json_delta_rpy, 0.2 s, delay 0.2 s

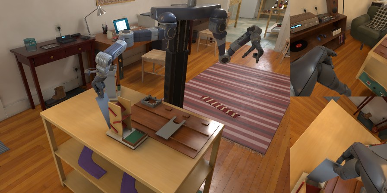R 308 -735 211, 27 15 -95, -85 -43 -31, 0, tips 16 39 123, 17 51 125, 7 45 63, -11 43 56, -22 42 51. L 339 331 302, 5 -57 -82, -100 -9 0, 72, tips 15 13 123, 15 -105 124, 6 -44 74, -10 -40 66, -21 -39 60. Base. Camera 1418 -901 839, -80 32 -50, 37 93 0

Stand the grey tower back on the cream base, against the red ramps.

{"right": {"position": {"x": 16.4, "y": 9.8, "z": 5.9}, "rotation": {"roll": -2.9, "pitch": 4.9, "yaw": -0.1}}}
